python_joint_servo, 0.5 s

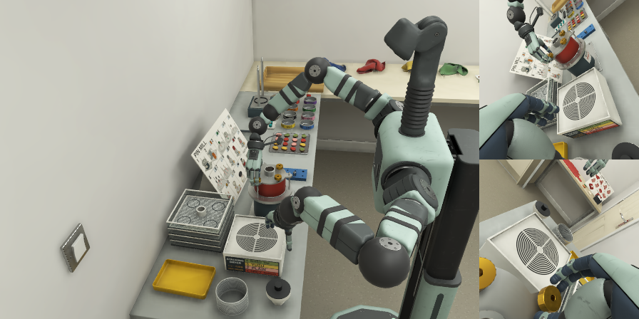R joints 121 21 10 86 -21 -38 -85, 524 -162 213, 0 0 -100, 6 100 0, 35, tips 12 15 104, 20 63 105, 5 64 105, -9 33 56. L joints 134 73 54 133 48 -12 -85, 386 201 294, 0 0 -100, -50 87 0, 81, tips 13 11 103, 18 -89 104, 3 -90 105, -11 -90 102. Torso joints 818. Base. Camera 290 1048 1118, 20 -81 -55, -98 -20 -5
right.servo_j([2.117, 0.369, 0.181, 1.506, -0.374, -0.670, -1.489])
right.gripper.move(0.035)
right.move_thumb(0.012, 0.015, 0.104)
right.move_index(0.020, 0.063, 0.105)
right.move_middle(0.005, 0.064, 0.105)
right.move_ring(-0.009, 0.033, 0.056)
left.servo_j([2.333, 1.268, 0.939, 2.314, 0.844, -0.216, -1.490])
left.gripper.move(0.081)
left.move_thumb(0.013, 0.011, 0.103)
left.move_index(0.018, -0.089, 0.104)
left.move_middle(0.003, -0.090, 0.105)
left.move_ring(-0.011, -0.090, 0.102)
torso.move(0.818)
base.move(0.000, 0.000, 0.000)

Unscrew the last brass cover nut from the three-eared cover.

right.servo_j([2.287, 0.354, 0.291, 1.963, 0.123, 0.215, -0.597])
right.move_thumb(0.013, 0.015, 0.104)
right.move_index(0.020, 0.064, 0.105)
left.servo_j([2.333, 1.267, 0.940, 2.311, 0.844, -0.218, -1.491])
left.move_thumb(0.013, 0.010, 0.103)
left.move_index(0.018, -0.090, 0.104)
